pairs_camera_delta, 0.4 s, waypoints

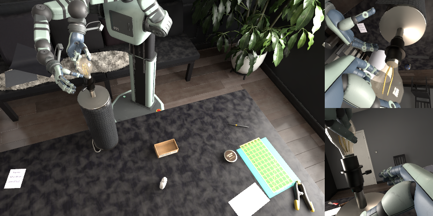R -363 -113 951, 90 36 23, -4 61 -79, 81, tips 13 -11 103, 17 89 104, 3 90 105, -10 90 102. L -297 -166 839, 45 85 -26, 71 -52 -48, 39, tips 12 -4 105, 12 -74 105, 5 -38 53, -8 -36 47. Camera 1200, 7 -59 -81

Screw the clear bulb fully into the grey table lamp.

R: position x=+0 y=+1 z=+0 rotation rx=+0.1 ry=+0.0 rz=+0.0 thumb thumb_x=+0 thumb_y=+0 thumb_z=+0 index index_x=+0 index_y=+1 index_z=+0 middle middle_x=+0 middle_y=+0 middle_z=+0 ring ring_x=+0 ring_y=+0 ring_z=+0 | L: position x=+0 y=+0 z=-2 rotation rx=+0.3 ry=+0.0 rz=-0.1 grip=-15 thumb thumb_x=+3 thumb_y=-14 thumb_z=-1 index index_x=+1 index_y=+11 index_z=+0 middle middle_x=+0 middle_y=+0 middle_z=+0 ring ring_x=+0 ring_y=+0 ring_z=+0
